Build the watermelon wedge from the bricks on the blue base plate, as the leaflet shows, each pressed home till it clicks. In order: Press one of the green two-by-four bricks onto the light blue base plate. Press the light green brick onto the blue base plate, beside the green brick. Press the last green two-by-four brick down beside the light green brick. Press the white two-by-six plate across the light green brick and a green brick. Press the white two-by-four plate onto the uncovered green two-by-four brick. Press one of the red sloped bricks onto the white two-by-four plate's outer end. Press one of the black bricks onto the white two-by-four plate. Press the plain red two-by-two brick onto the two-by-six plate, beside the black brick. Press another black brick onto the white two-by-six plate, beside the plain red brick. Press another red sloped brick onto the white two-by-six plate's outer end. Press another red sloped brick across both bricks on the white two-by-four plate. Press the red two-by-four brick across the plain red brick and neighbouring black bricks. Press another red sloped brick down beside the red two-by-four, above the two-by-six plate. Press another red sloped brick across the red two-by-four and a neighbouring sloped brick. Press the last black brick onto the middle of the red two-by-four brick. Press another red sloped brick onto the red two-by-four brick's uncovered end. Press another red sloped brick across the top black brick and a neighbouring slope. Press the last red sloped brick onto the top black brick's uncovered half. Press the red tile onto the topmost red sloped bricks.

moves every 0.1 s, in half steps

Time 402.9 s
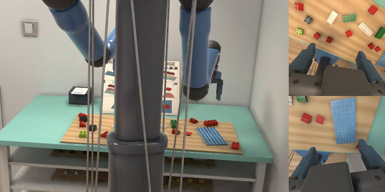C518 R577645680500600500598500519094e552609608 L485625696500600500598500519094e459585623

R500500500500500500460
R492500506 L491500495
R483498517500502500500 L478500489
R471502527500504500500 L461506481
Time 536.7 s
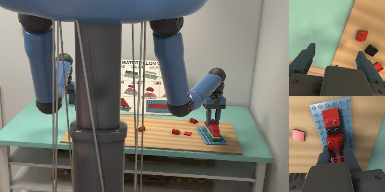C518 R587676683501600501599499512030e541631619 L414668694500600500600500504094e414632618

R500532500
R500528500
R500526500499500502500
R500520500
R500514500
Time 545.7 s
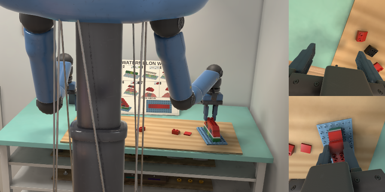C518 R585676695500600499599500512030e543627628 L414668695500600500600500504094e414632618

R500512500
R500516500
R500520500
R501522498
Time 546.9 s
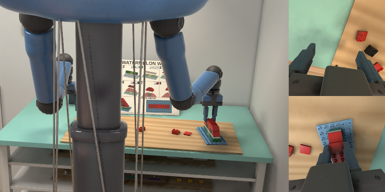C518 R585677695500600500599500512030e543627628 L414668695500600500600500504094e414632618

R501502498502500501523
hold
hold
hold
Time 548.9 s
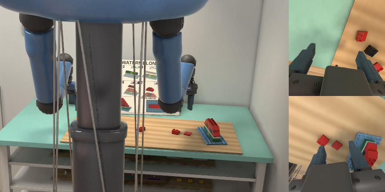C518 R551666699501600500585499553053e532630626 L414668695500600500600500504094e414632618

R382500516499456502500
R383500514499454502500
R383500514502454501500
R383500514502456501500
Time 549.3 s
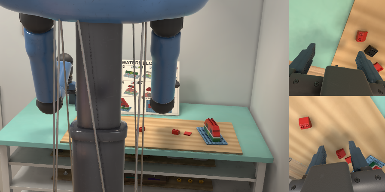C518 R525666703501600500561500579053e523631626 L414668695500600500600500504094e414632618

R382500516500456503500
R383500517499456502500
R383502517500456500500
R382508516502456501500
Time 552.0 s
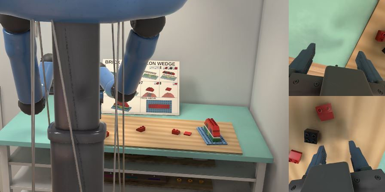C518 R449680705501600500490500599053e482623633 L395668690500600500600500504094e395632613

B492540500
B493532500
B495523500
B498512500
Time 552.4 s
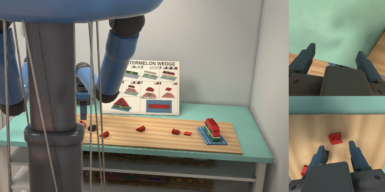C518 R434680702501600500490500599053e467623629 L380669686500600500600500504094e380632610

hold
hold
hold
hold
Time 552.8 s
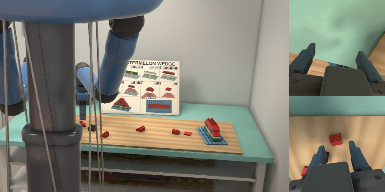C518 R434680702500600500490500599053e466623629 L381668687500600500600500504094e379632610

hold
hold
R498506499
R503516500500498500500
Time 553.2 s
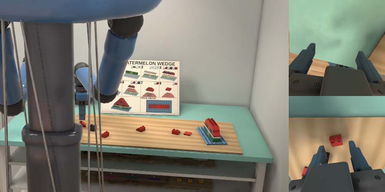C518 R433681702501600500490500599053e466623629 L380668686500600500600500504094e379632610

R503522500500496500500
R501526498
R498526499500498500500
R498526499500496500500
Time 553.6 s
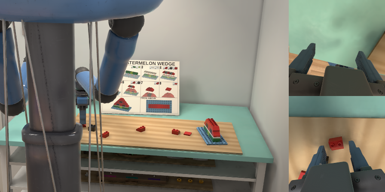C518 R434686702501600500487500599053e466623629 L380668687500600500600500504094e379632610

R498520499
R500512500
hold
R500500500
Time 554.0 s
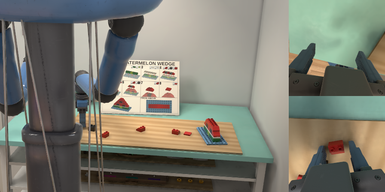C518 R433689702501600500486500599053e466622629 L380668687500600500600500504094e379632610

R500500500500500500460
R500500500500500500460
R500498500500500500460
hold
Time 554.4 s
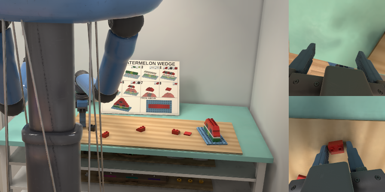C518 R433689702501600500486500599035e466622629 L380668686500600500600500504094e379632610

R500500500500500500460
R500500500500500500469
hold
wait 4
R501484498
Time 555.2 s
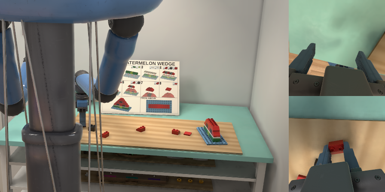C518 R433689702501600500486500599030e466622629 L380668686500600500600500504094e379632610

R503468497500502500500
R513452498500504500500
R528438495500508500500
R548430491500514500500
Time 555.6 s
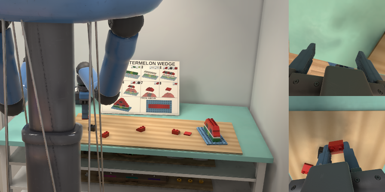C518 R438677701500600501491499600030e468624627 L380668687500600500600500504094e379632610

R564432487500520500500
R587444483498526499500
R604458482498530499500
R614478480498534499500
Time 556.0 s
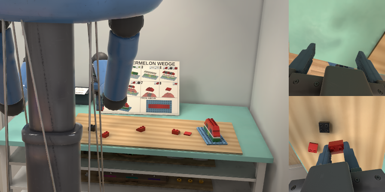C518 R458666697500600501512499599030e476628623 L380668686500600500600500504094e379632610

R618492478498534499500
R618500478498534499500
R618504478498536499500
R619506480500536500500
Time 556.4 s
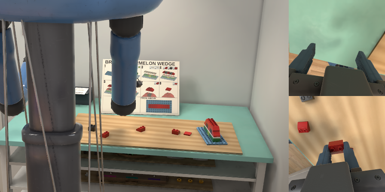C518 R484666693500600500538500593030e485631617 L380668686500600500600500504094e379632610

R619506480500536500500
R619504480498534499500
R618502478498534499500
R618500478500536497500
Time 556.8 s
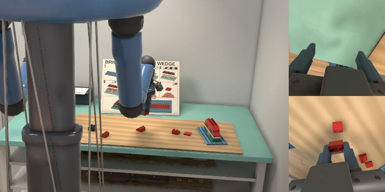C518 R510667688500600500561501579030e493632614 L380668686500600500600500504094e379632610

R616496480500536497500
R616494480500534500500
R618494478500534500500
R619496480500536497500
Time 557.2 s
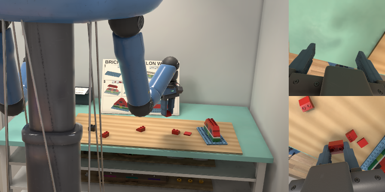C518 R536666684499600500580501560030e501631615 L380668686500600500600500504094e379632610

R618496481500536497500
R618496481500534500500
R616498480500534500500
R618502478500534497500
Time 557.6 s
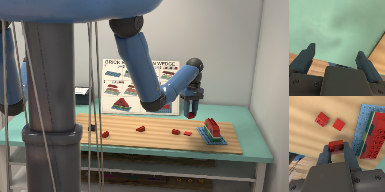C518 R563665679499600500593501536030e513626618 L380668686500600500600500504094e379632610

R616506480500534497500
R600506484500530497500
R581506486501524498500
R562506490500518500500
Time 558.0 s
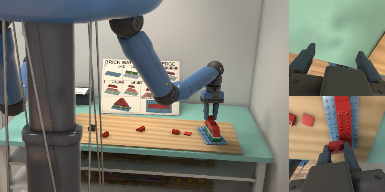C518 R584667676499600500599501516030e525620621 L380668686500600500600500504094e379632610

R542504495500514500500
R521502497
hold
R500500500
hold
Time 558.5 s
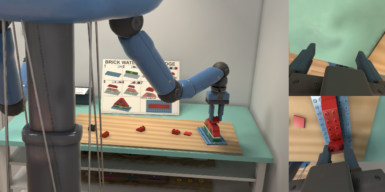C518 R588668675500600500599500512030e529618622 L380668686500600500600500504094e379632610

hold
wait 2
R500502500
R500506500
R500510500
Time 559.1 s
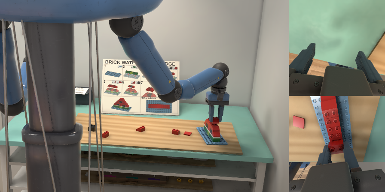C518 R588669675500600500599500512030e529617622 L380668686500600500600500504094e379632610

R500510500
R500508500
R500506500
R500506500
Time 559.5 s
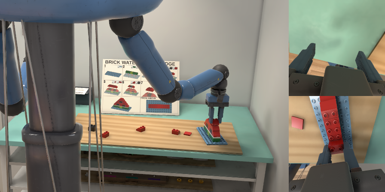C518 R588671675500600500599500512030e529618622 L380668686500600500600500504094e379632610

R498508499
R498512499
R498518499500500500500
R500524497
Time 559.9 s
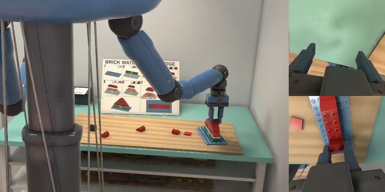C518 R588671675501600500599499512030e529617622 L380668686500600500600500504094e379632610

R500528497
hold
hold
R500524497
R498518499
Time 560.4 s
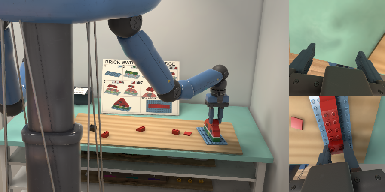C518 R588671675501600500599499512030e529617622 L380668686500600500600500504094e379632610

R498514499
R500510497
hold
hold
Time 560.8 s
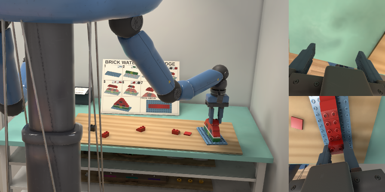C518 R588671675500600500599500512030e529618622 L380668686500600500600500504094e379632610

R500508497
R500506497
R500504497
R498500499
R498498499
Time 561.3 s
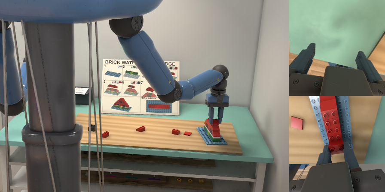C518 R588671675500600500599500512030e529618622 L380668687500600500600500504094e379632610

R500494500
hold
R500496500
hold
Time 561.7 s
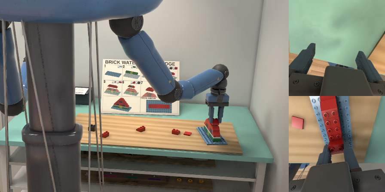C518 R588670675500600500599500512030e529618622 L380668686500600500600500504094e379632610

hold
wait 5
R500500497
R500502497
R501506498
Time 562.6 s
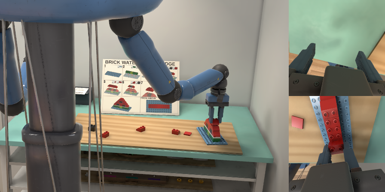C518 R588670675500600500599500512030e529618622 L380668686500600500600500504094e379632610

R500510500
R500512500
R498518499
R498524499
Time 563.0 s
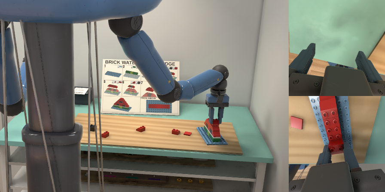C518 R588671675501600501599499512030e529618622 L380668686500600500600500504094e379632610

R500528500
hold
hold
R498524499
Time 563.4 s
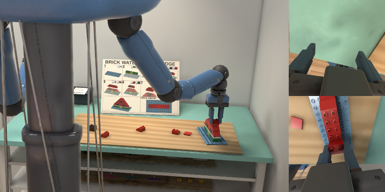C518 R588671675500600501599499512030e529617622 L380668686500600500600500504094e379632610

R498518499
R498514499
R498510499
hold
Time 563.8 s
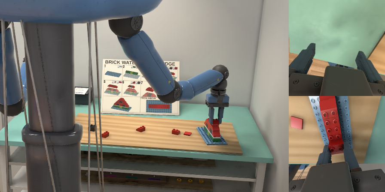C518 R588671675500600500599499512030e529618621 L380668686500600500600500504094e379632610

hold
R500508500
R500506500
R500504500
R500500500
R498498499
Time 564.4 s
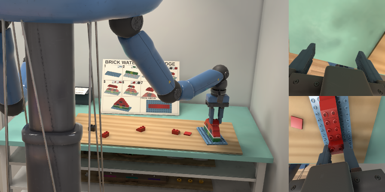C518 R588671675500600500599500512030e529618622 L380668686500600500600500504094e379632610

R498496499
R500494500
hold
hold
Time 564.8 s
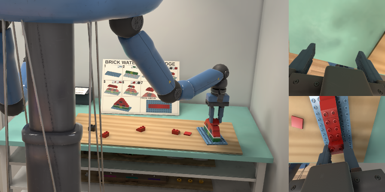C518 R588670675500600500599500512030e529618622 L380668686500600500600500504094e379632610

hold
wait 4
R497500500
hold
R500502500
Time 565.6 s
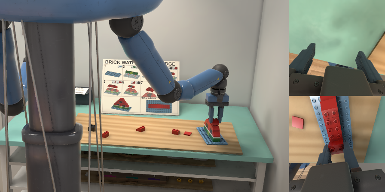C518 R588670675500600500599500512030e529618622 L380668686500600500600500504094e379632610

R500506500
R500510500
R500512500
R498514499
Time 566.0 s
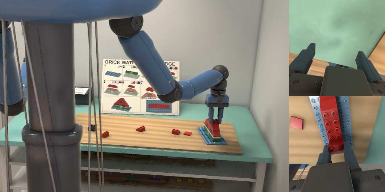C518 R588671675500600500599500512030e529618622 L380668686500600500600500504094e379632610

R498520499
R498524499
R498520499
hold
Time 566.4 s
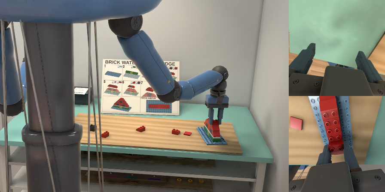C518 R588672675501600500599499512030e529618622 L380668686500600500600500504094e379632610

R498514499
R498510499
R498506499
R498502499
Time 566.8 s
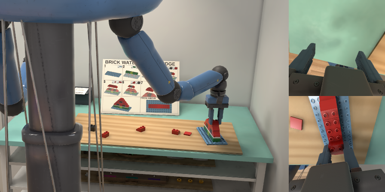C518 R588672675501600500599499512030e528618621 L380668686500600500600500504094e379632610

hold
hold
R500502500499500502523
hold
hold
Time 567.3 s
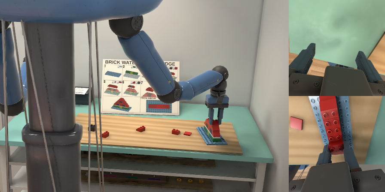C518 R588672675500600500599500512030e528618621 L380668686500600500600500504094e379632610

hold
hold
R500498500
hold
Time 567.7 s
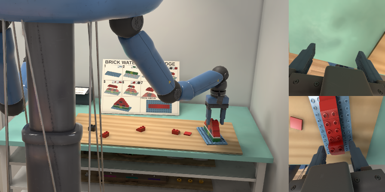C518 R588672675500600500599500512053e529618622 L380668687500600500600500504094e379632610

hold
hold
hold
R500486500
R500472500
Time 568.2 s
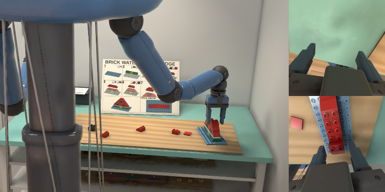C518 R588671675500600500599500512053e529618622 L380668687500600500600500504094e379632610

R500466500
R497466497
R484466500
R468470503500502500500
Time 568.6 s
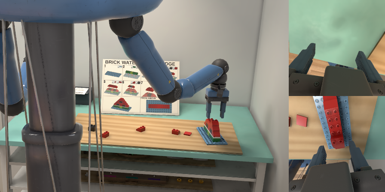C518 R586663675500600500599500512053e528618622 L380668686500600500600500504094e379632610

R447482506500504500500
R430494507500506500500
R410504508499508502500
R393508512499510502500
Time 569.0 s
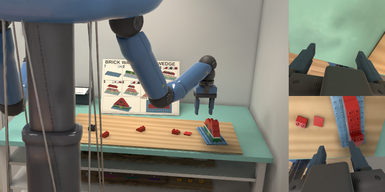C518 R571661677500600500600500507053e519624620 L380668686500600500600500504094e379632610

R386512514500510500500
R385514513500510500500
R386516511499510502500
R385518513500510503500
